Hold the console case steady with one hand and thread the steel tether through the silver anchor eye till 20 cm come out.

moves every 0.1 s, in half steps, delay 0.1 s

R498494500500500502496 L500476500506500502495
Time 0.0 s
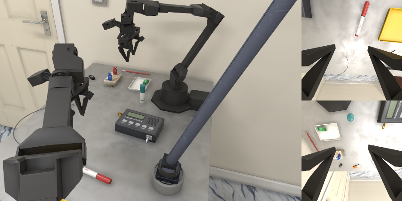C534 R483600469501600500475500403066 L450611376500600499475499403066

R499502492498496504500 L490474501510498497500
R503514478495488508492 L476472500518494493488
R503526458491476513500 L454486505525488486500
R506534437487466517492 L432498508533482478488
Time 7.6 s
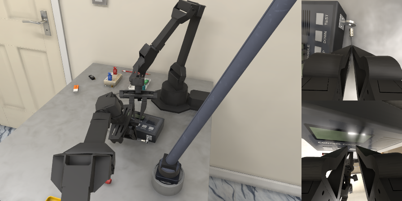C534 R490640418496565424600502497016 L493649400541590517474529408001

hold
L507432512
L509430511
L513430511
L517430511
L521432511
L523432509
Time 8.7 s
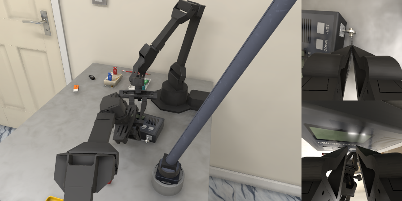C534 R490640418496565424600502496016 L497649399541590516474528408001

L532436504
hold
hold
L505434510
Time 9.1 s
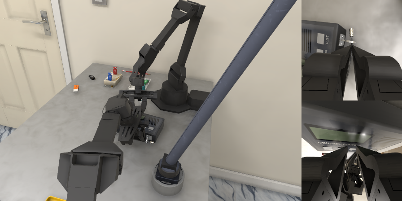C534 R490640418496565424600502496016 L501649398540590516474528408001

L503434510514500499511
hold
hold
hold
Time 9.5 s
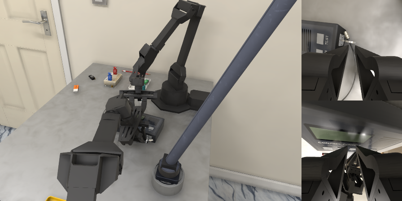C534 R490640418496565424600502496016 L501649398540590516474528408012

L503432510514500499510
L498426506514502499500
L490424503516504499505
L472440504514506497500
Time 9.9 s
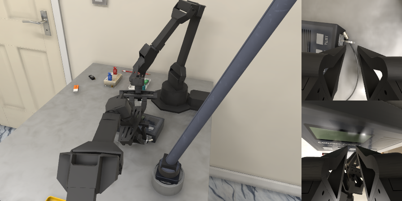C534 R490640418496565424600502496016 L500649397540590516473529408026

L448462509514510495500
L427472519516512493500
L411476524518514493500
L406484528518514493500
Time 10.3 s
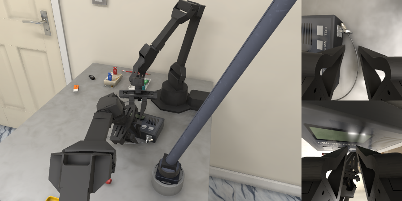C534 R490640418496565424600502496016 L494647398543588518468534411026

L408494528516512493496
L428498529514508493500
L452500529
L477498523506502498500
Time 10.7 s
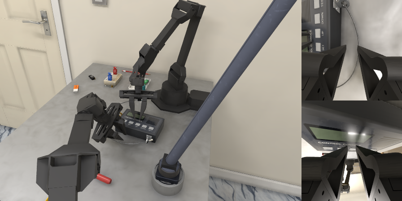C534 R490640418496565424600502496016 L481648401547586521464540416022

hold
L497486510
hold
hold
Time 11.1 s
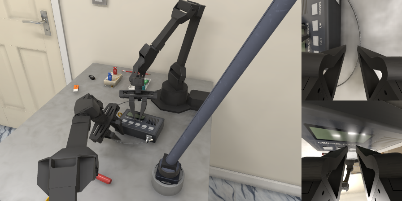C534 R490640418496565424600502496016 L479650403548585521464541416022

hold
L493462492498494504497
L493450482491490509493
L495474480489492509500
L501492490492496507485
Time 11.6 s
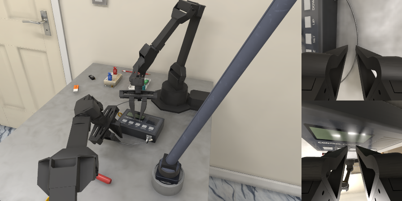C534 R490640418496565424600502496016 L478652401546587517466535413015

L504492500
hold
L504488504
L504486506
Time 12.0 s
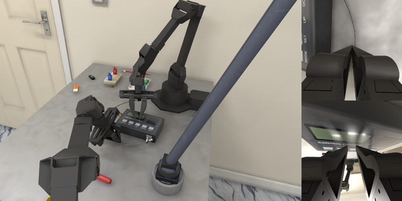C534 R490640418496565424600502496016 L478653400544589514466531411000

L513482509500496502500
L527474514498492502500
L547448515496484502500
L565424510496476504500
